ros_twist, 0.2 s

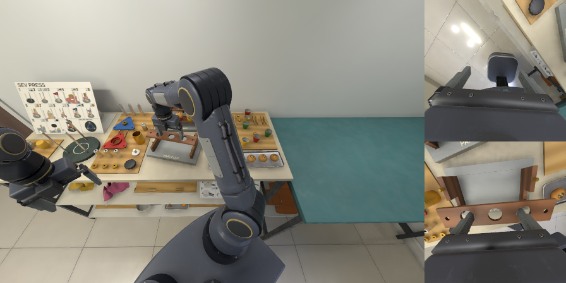R 529 -218 149, -1 0 -100, -81 -59 1, 99. L 420 148 250, 0 0 -100, 0 -100 0, 110. Base. Head -41 50. Camera 31 -50 687, 48 -42 -77, -66 -75 0

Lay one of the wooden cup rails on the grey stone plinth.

right_twist: {linear: {x: 0.034, y: 0.041, z: -0.141}, angular: {x: 0.00, y: 0.00, z: 0.03}}
right_gripper: {position: 0.089}
left_twist: {linear: {x: 0.000, y: 0.000, z: 0.000}, angular: {x: 0.00, y: 0.00, z: 0.00}}
left_gripper: {position: 0.110}
cmd_vel: {linear: {x: 0.000, y: 0.000}, angular: {z: 0.00}}
head: {pan: 0.00, tilt: 0.00}
